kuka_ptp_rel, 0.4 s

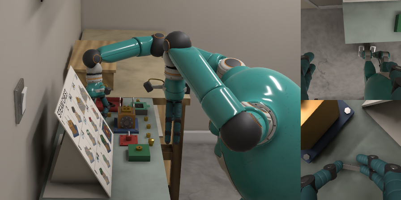R joints 122 61 -87 77 117 -83 -10, 583 -159 19, -13 21 -97, 64 77 8, 25, tips 0 -22 145, 12 18 145, -12 22 147. L joints 143 106 -67 125 -48 113 -30, 316 310 220, 0 -1 -100, 0 -100 1, 126, tips 0 75 145, 12 -74 147, -12 -74 147. Torso joints 352. Camera 350 1574 792, 2 -93 -36, -100 -4 4

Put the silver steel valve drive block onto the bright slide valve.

R: PTP_REL {A1 0.19, A2 0.08, A3 0.13, A4 0.01, A5 0.07, A6 -0.28, A7 0.07}
R: GRIP(11.0)
R: SET_thumb({thumb_x 0.0, thumb_y -4.2, thumb_z 1.8})
R: SET_index({index_x 0.0, index_y 2.3, index_z 1.0})
